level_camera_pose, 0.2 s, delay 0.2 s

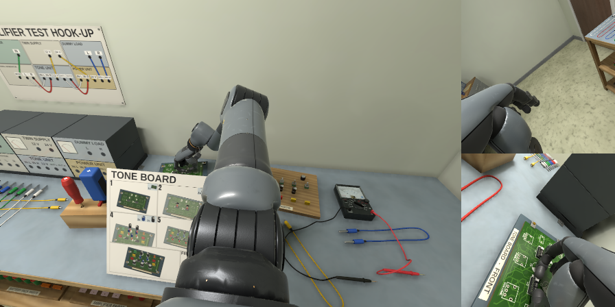R -191 586 690, 11 99 8, -98 9 17, 6, tips 17 30 107, 25 59 109, 6 44 65, -13 41 58. L -531 224 -267, 0 100 0, 99 0 -12, 96, tips 17 13 122, 29 -106 123, 6 -107 125, -18 -107 121. Base. Head -83 35. Camera 608, 0 58 81, 100 0 0
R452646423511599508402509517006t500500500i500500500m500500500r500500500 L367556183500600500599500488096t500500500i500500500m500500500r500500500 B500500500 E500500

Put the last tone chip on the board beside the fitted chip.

R452647423511599508402509517003t501501500i500499499r500500501 E501500
